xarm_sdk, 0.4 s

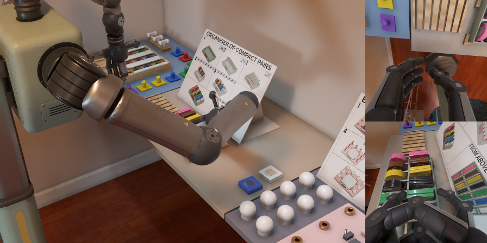R 580 -17 60, 3 76 -65, 100 -3 0, 63, tips 0 -50 143, 23 -44 48, 0 31 146, -23 -45 45. L 405 292 167, 0 0 -100, 1 -100 0, 10, tips 0 15 145, 23 -13 147, 0 -13 147, -23 -13 146. Base. Camera -232 -1212 1020, 43 72 -55, 85 -53 -3
right.set_servo_cartesian([580.5, -16.9, 59.5, 180.0, -49.7, 88.0])
right.set_gripper_position(423)
right.move_thumb(0.0, -49.6, 142.6)
right.move_index(23.0, -44.3, 48.4)
right.move_middle(0.0, 30.8, 146.4)
right.move_ring(-23.0, -44.8, 45.3)
left.set_servo_cartesian([404.8, 291.9, 166.5, 180.0, 0.0, 0.4])
left.set_gripper_position(67)
left.move_thumb(0.0, 14.6, 144.8)
left.move_index(23.0, -13.1, 146.7)
left.move_middle(0.0, -13.0, 146.9)
left.move_ring(-23.0, -12.6, 146.4)
base.move(0.0, 0.0, 0.0)

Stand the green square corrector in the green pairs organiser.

right.set_servo_cartesian([580.3, -16.8, 59.4, 180.0, -49.7, 88.0])
right.set_gripper_position(365)
right.move_thumb(0.0, -47.9, 140.5)
right.move_index(23.0, -43.5, 48.3)
right.move_middle(0.0, 20.8, 146.4)
right.move_ring(-23.0, -44.5, 43.9)
left.set_servo_cartesian([404.6, 291.8, 166.6, 180.0, 0.0, 0.4])
left.set_gripper_position(66)
left.move_thumb(0.0, 13.8, 144.5)
left.move_index(23.0, -13.0, 146.8)
left.move_middle(0.0, -12.9, 146.9)
left.move_ring(-23.0, -12.3, 146.3)
base.move(-0.2, -0.1, 0.0)
